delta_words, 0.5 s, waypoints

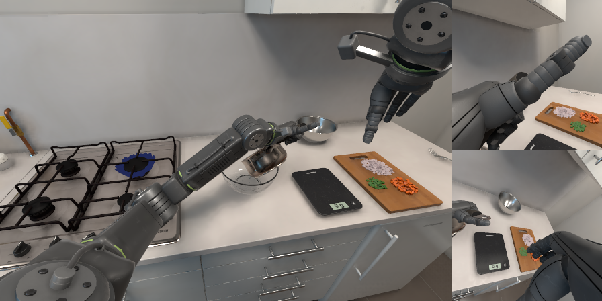R 258 169 319, 0 100 0, 57 0 82, 81, tips 13 -10 103, 18 89 104, 3 90 105, -11 90 102, -24 88 86. L 229 326 499, 74 68 -6, -37 33 -87, 1, tips 103 -19 34, 17 -34 55, 4 -32 55, -7 -27 55, -16 -24 63. Camera 568, 0 57 82, 100 0 0

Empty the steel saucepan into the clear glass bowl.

R near 1 tipaway 0 L left 10 up 22 away 10 tipnear 6 tipright 6 open 2t500500500i500498495m500498494r499499495l500500500
